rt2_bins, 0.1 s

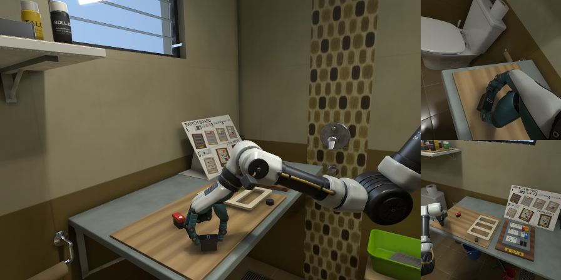R 560 -302 46, 0 0 -100, 100 -2 0, 39, tips 15 19 124, 24 73 125, 7 74 125, -10 40 62, -21 40 56. Base. Camera 584 257 393, -7 -98 -18, -100 8 -4

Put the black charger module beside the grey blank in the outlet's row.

0 128 126 143 128 128 128 189 128 128 128 128 128 128 128 128 128 128 128 127 128 128 127 128 128 128
